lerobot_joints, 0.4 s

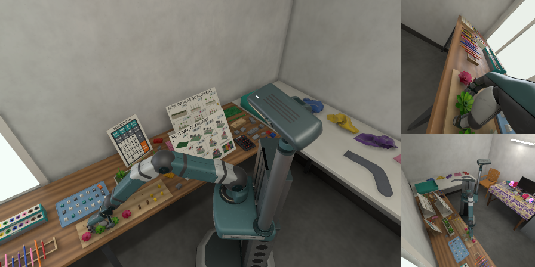R joints -9 56 82 6 0, 731 126 24, 0 0 -100, 99 16 0, 54, tips 16 12 125, 24 82 126, 7 81 126. Torso joints 625. Base. Camera 151 690 1192, 6 -75 -66, -100 -6 -3
{"j1.pos": -9.4, "j2.pos": 55.8, "j3.pos": 81.6, "j4.pos": 5.7, "j5.pos": 0.0, "grip.pos": 57, "thumb_x.pos": 15.6, "thumb_y.pos": 12.2, "thumb_z.pos": 124.7, "index_x.pos": 23.8, "index_y.pos": 81.9, "index_z.pos": 125.6, "middle_x.pos": 6.5, "middle_y.pos": 81.1, "middle_z.pos": 125.6, "t1.pos": 624.7, "forward.pos": 0.0, "left.pos": 0.0, "turn_left.pos": 0.0}

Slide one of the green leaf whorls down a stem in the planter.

{"j1.pos": -9.1, "j2.pos": 52.3, "j3.pos": 82.8, "j4.pos": 8.0, "j5.pos": 0.0, "grip.pos": 55, "thumb_x.pos": 15.6, "thumb_y.pos": 13.3, "thumb_z.pos": 124.7, "index_x.pos": 23.8, "index_y.pos": 81.7, "index_z.pos": 124.6, "middle_x.pos": 6.5, "middle_y.pos": 79.5, "middle_z.pos": 125.6, "t1.pos": 624.8, "forward.pos": -0.1, "left.pos": 0.0, "turn_left.pos": 0.0}
